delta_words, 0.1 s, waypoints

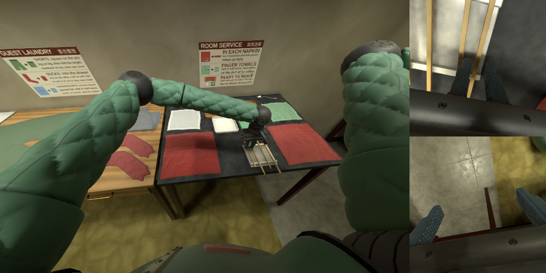R 781 331 36, 0 100 0, -99 0 -12, 110. L 239 576 473, 0 100 0, -99 0 -12, 22. Base. Head -7 46. Camera 1426, 0 72 69, 100 0 0

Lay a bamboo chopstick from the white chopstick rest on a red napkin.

R right 0 tipaway 0 L down 2 B500500500 E500500
